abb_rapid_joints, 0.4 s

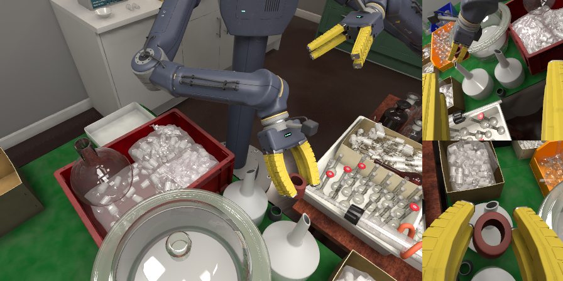R joints 69 22 -70 88 -162 72 22, 799 -23 316, 70 30 -64, 40 -92 0, 44. L joints 55 51 -40 141 -136 72 -12, 500 108 475, 53 -73 -44, -85 -44 -29, 110. Camera 1121 -254 833, -68 5 -73, 6 100 1
T_ROB_R: MoveAbsJ [68.8,21.8,-69.6,87.7,-162.3,72.1,22.4], vmax, fine, tool0;
T_ROB_R: g_MoveTo 43.8;
T_ROB_L: MoveAbsJ [54.8,51.2,-40.2,141.0,-135.7,71.9,-11.9], vmax, fine, tool0;
T_ROB_L: g_MoveTo 110.1;

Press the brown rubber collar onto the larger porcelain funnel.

T_ROB_R: MoveAbsJ [70.9,16.1,-70.2,74.6,-157.5,65.6,19.3], vmax, fine, tool0;
T_ROB_R: g_MoveTo 40.6;
